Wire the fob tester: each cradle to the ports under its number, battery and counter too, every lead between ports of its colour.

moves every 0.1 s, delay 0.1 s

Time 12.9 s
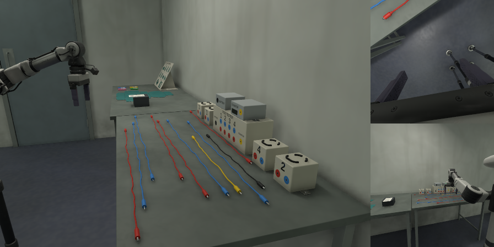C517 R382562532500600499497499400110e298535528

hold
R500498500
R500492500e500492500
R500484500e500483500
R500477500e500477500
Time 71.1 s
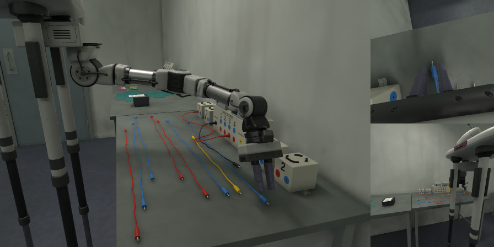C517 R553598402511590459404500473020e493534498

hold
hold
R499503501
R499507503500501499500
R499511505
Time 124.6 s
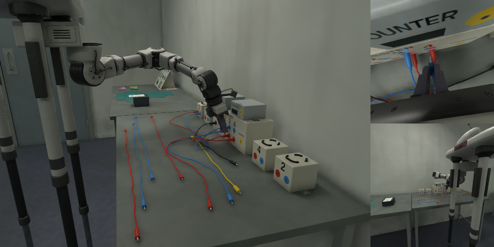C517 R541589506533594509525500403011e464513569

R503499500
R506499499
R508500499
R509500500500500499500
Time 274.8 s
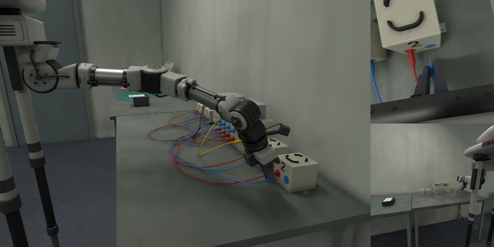C517 R563600418541590511525501403010e472529471

hold
hold
hold
R503500499
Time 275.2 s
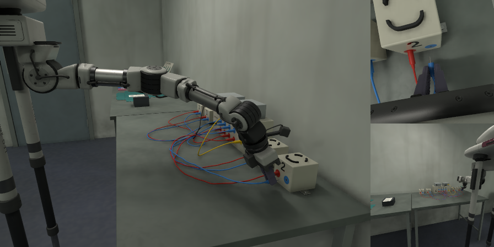C517 R563600418542590511525500403010e472529471

R507500498
R509500498
R510500500
R510499501
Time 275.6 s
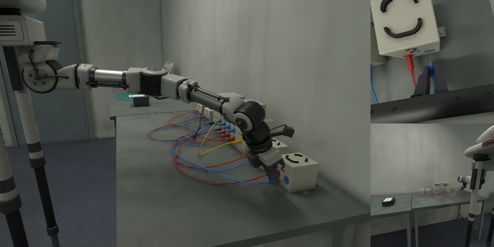C517 R566600417542590511525501403010e472530468

R509500502
R509500502
R509500502
R509500502
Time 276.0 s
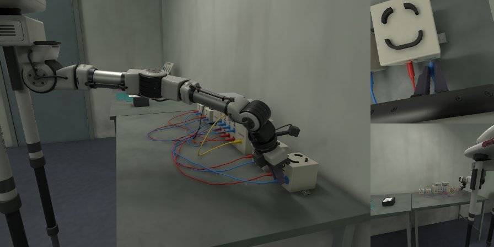C517 R569600418541590511525501403010e472531463

R509500503
R510500503
R509500503
R508500502
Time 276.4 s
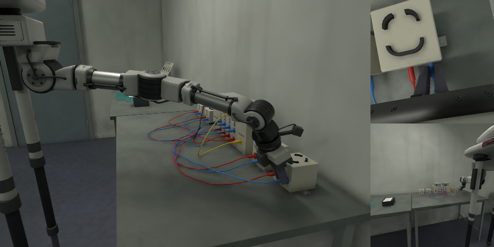C517 R571600418540591511525501403010e472532459

R508500502500500497500
hold
hold
R504500501
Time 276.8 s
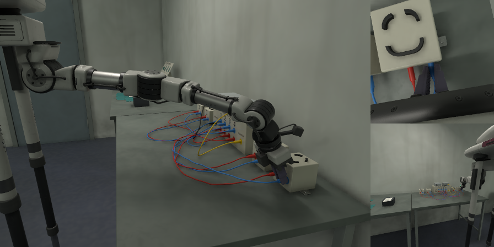C517 R571600418540591511525501403010e472532459

R500500500
R499500499
hold
hold
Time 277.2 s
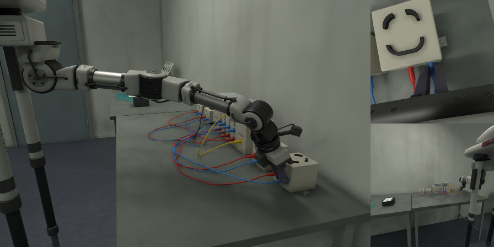C517 R571600418542590511525500403010e472531462

hold
hold
R499500500500500500510
hold
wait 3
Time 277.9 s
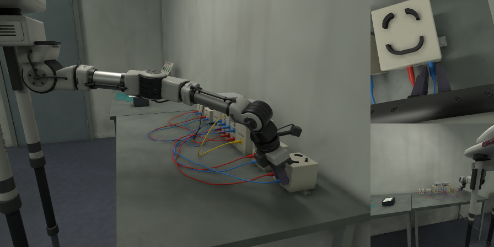C517 R571600418542590511525500403020e472531462

hold
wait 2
R497496499
R492491497
R485484496e501484517
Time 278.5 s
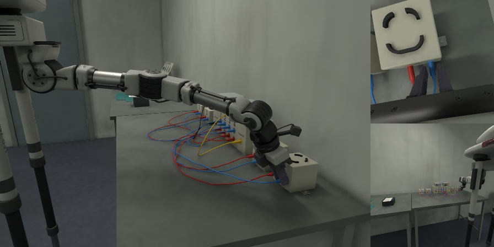C517 R570599418542590511525500403020e472530464

R479479495500500500504
R473473496
R468469498500500500515
R464468503501500499500
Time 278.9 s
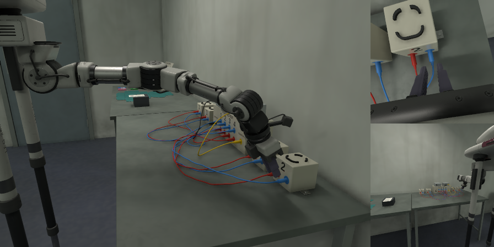C517 R562590416543590511525500403024e472524472

R462468507501500498515e492473534
R460469511501500497500e489472536
R458469514501500497516e487474535
R457469515501500497500e485475533
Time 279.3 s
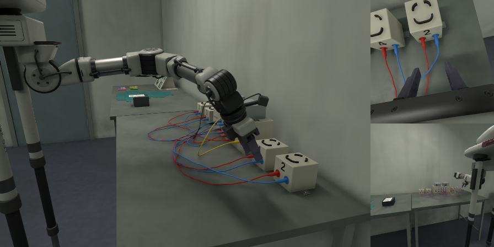C517 R545577419546588512525501403050e469513487

R457468515501500496516e483474531
R457468515501500496500e482475528
R457469515501500497516e481476526
R458469515501500497500e480477524
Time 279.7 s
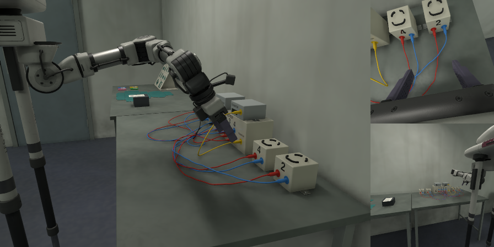C517 R527563425551585513524500403080e462502500

R459469515501499497512
R462473513501499497500e485494521
R468477511501500498504e489502518
R477483508501500499500
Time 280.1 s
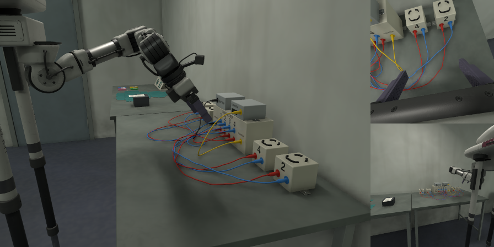C517 R509551432555582514525500403106e454494511

R486489505500500499500
R493494502
R498498501
hold
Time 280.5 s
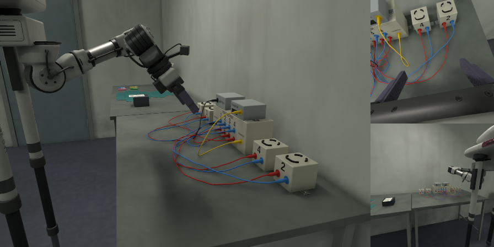C517 R502545434557581514525500403110e451494515

hold
hold
hold
hold
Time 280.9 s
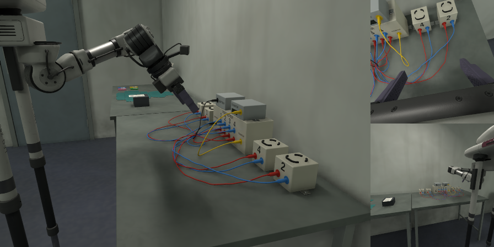C517 R502545434557581515525500403110e451494515

hold
hold
hold
hold
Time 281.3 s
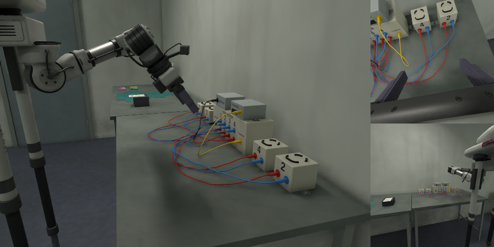C517 R502545434557581514525500403110e451494515

done
